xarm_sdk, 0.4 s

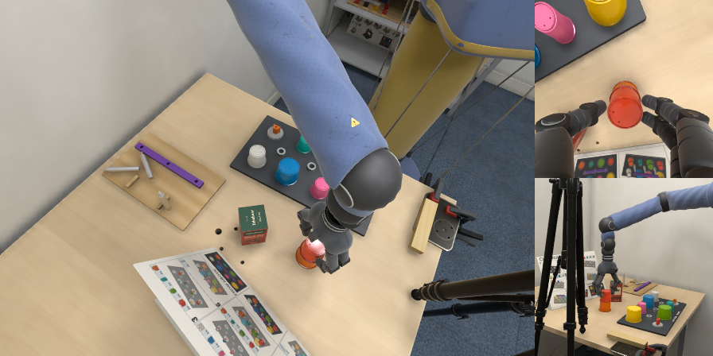R 622 -510 105, -1 0 -100, 84 55 -1, 56, tips 0 -40 177, 15 38 178, -15 39 178. Base. Camera 831 -668 783, -49 4 -87, -4 100 7
arm.set_servo_cartesian([622.2, -509.7, 104.7, -179.4, -0.5, 123.4])
arm.set_gripper_position(315)
arm.move_thumb(0.0, -40.2, 176.8)
arm.move_index(15.2, 38.5, 178.2)
arm.move_middle(-15.2, 39.0, 178.1)
base.move(0.0, 0.0, 0.0)

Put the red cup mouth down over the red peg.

arm.set_servo_cartesian([622.2, -509.7, 100.7, -179.6, -0.4, 123.4])
arm.set_gripper_position(190)
arm.move_thumb(0.0, -35.1, 176.8)
arm.move_index(15.2, 31.2, 178.2)
arm.move_middle(-15.2, 34.9, 177.7)
